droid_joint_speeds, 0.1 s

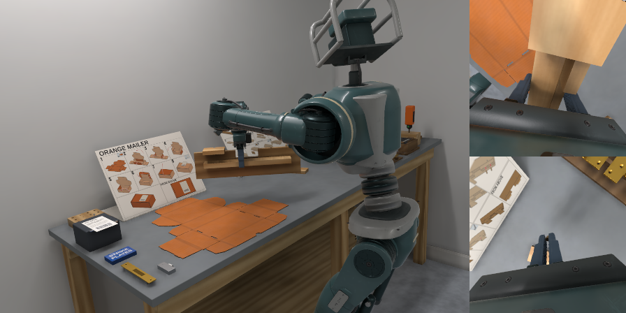R joints 95 72 -102 72 -103 72 -126, 509 -593 149, 21 -27 -94, -77 -64 1, 6. L joints 98 5 -99 72 -80 85 -79, 498 -28 177, 0 1 -100, 57 -82 -1, 58. Torso joints 417. Base. Camera -403 1188 590, 59 -77 -25, -80 -59 -8

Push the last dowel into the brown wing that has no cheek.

[-0.01, -0.02, 0.00, -0.03, 0.01, 0.00, 0.00, 1.00, -0.01, -0.01, 0.00, -0.03, 0.00, 0.00, -0.02, 0.84, 0.000, 0.007, -0.020, -0.04]
